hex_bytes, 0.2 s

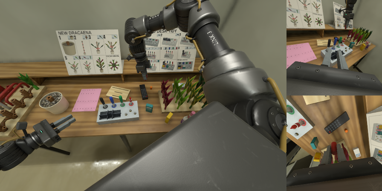R 15 457 516, 21 98 -4, 22 0 98, 18. L -353 462 218, 60 21 77, 79 0 -61, 19. Base. Head -32 52. Camera 658, 0 79 62, 100 0 0

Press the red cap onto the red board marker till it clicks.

9045BC74886D7EC9BCFF6800800800800800800D47800800800800800
